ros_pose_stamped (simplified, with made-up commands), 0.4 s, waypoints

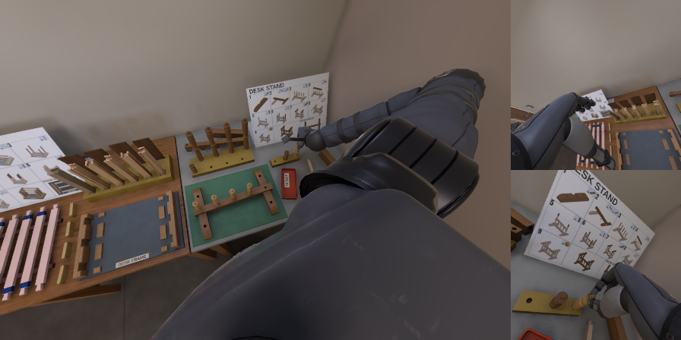R 351 -519 116, 6 -5 -100, 73 -68 8, 0, tips 15 37 124, 16 57 125, 7 44 67, -10 40 59, -21 40 54. L 562 218 616, 0 0 -100, -100 0 0, 96, tips 15 12 123, 21 -106 124, 4 -106 125, -13 -107 122, -28 -104 102. Base. Head -41 62. Camera 99 -42 801, 36 -31 -88, -65 -76 0
right_pose: {position: {x: 0.3513, y: -0.5195, z: 0.1158}, orientation: {x: 0.917, y: 0.396, z: 0.016, w: 0.036}}
right_gripper: {position: 0.0000}
right_thumb: {thumb_x: 0.0149, thumb_y: 0.0371, thumb_z: 0.1244}
right_index: {index_x: 0.0159, index_y: 0.0571, index_z: 0.1251}
right_middle: {middle_x: 0.0067, middle_y: 0.0442, middle_z: 0.0675}
right_ring: {ring_x: -0.0095, ring_y: 0.0401, ring_z: 0.0594}
right_little: {little_x: -0.0210, little_y: 0.0395, little_z: 0.0540}
left_pose: {position: {x: 0.5619, y: 0.2176, z: 0.6159}, orientation: {x: 0.707, y: -0.707, z: 0.000, w: 0.000}}
left_gripper: {position: 0.0960}
left_thumb: {thumb_x: 0.0151, thumb_y: 0.0120, thumb_z: 0.1231}
left_index: {index_x: 0.0211, index_y: -0.1057, index_z: 0.1242}
left_middle: {middle_x: 0.0040, middle_y: -0.1062, middle_z: 0.1253}
left_ring: {ring_x: -0.0125, ring_y: -0.1069, ring_z: 0.1215}
left_little: {little_x: -0.0281, little_y: -0.1044, little_z: 0.1022}
base: {forward: 0.0000, left: 0.0000, turn_left: 0.000}
head: {pan: -0.710, tilt: 1.074}

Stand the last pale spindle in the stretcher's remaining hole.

right_pose: {position: {x: 0.3542, y: -0.5192, z: 0.1341}, orientation: {x: 0.917, y: 0.396, z: 0.017, w: 0.036}}
right_gripper: {position: 0.0001}
right_thumb: {thumb_x: 0.0156, thumb_y: 0.0455, thumb_z: 0.1216}
right_index: {index_x: 0.0170, index_y: 0.0490, index_z: 0.1223}
right_middle: {middle_x: 0.0067, middle_y: 0.0443, middle_z: 0.0631}
right_ring: {ring_x: -0.0105, ring_y: 0.0413, ring_z: 0.0563}
right_little: {little_x: -0.0210, little_y: 0.0405, little_z: 0.0520}
left_pose: {position: {x: 0.5619, y: 0.2175, z: 0.6159}, orientation: {x: 0.707, y: -0.707, z: 0.000, w: 0.000}}
head: {pan: -0.708, tilt: 1.073}
